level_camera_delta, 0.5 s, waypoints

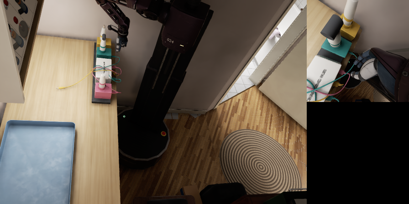R 52 1133 1272, -6 86 -51, 15 51 85, 20, tips 12 23 105, 20 56 105, 5 56 105, -9 34 55, -18 33 49. Base. Camera 1290, 19 77 61, 97 -24 0

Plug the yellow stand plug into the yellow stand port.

R354470373459483492499t500500500l500500500 B500500500
